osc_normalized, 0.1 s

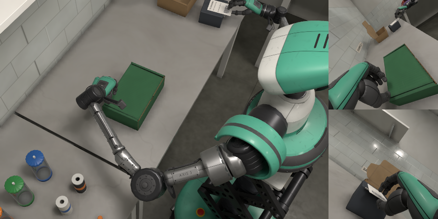R 488 -544 84, 77 29 -57, 54 20 82, 17, tips 15 31 124, 23 63 125, 6 63 125, -10 40 66, -21 39 60. L 559 223 156, 6 -13 -99, -37 92 -15, 24, tips 15 -27 124, 21 -66 125, 4 -66 125, -12 -67 122, -27 -69 109. Base. Camera -1 741 1321, 27 -44 -85, -79 -61 6

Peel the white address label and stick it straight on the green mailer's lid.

[0.000, 0.000, 0.000, 0.000, 0.000, 0.000, 0.72, 0.000, -0.030, 0.013, 0.006, 0.016, 0.006, 0.000, 0.010, 0.006, -0.006, 0.000, 0.012, 0.000, 0.000, 0.006, 0.000, 0.000, 0.000, 0.000, 0.000, 0.000, 0.50, 0.000, 0.000, 0.000, 0.000, 0.000, 0.000, 0.000, 0.000, 0.000, 0.000, 0.000, 0.000, 0.000, 0.000, 0.000, 0.000, 0.000, 0.000]
